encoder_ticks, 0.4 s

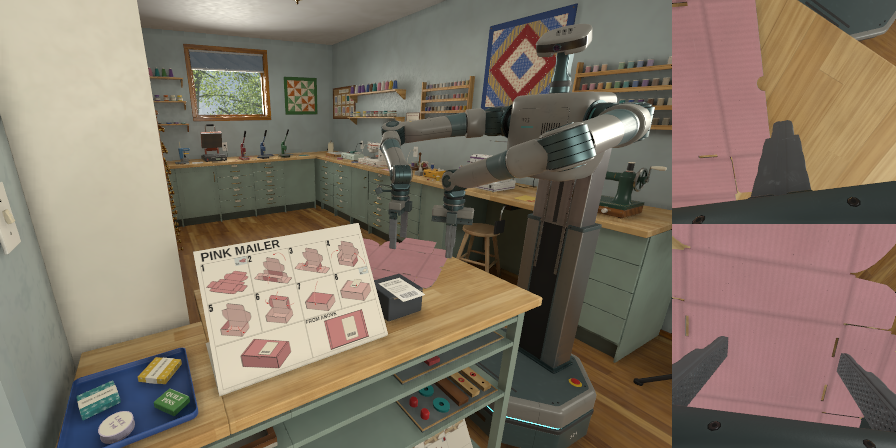R joints 84 38 -109 103 -101 68 120, 577 -208 73, 0 1 -100, -80 -60 0, 128. L joints 85 15 -112 104 -100 69 -47, 518 6 81, 0 0 -100, -65 76 0, 0. Torso joints 819. Base. Camera 1344 823 544, -41 -86 -30, -90 44 -1
2999,2485,804,3214,903,2824,3412,128,3019,2216,777,3227,905,2834,1508,0,819,0,0,2048

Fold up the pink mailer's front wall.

3000,2483,803,3214,901,2828,3420,128,3016,2206,769,3209,905,2823,1456,0,818,0,0,2048
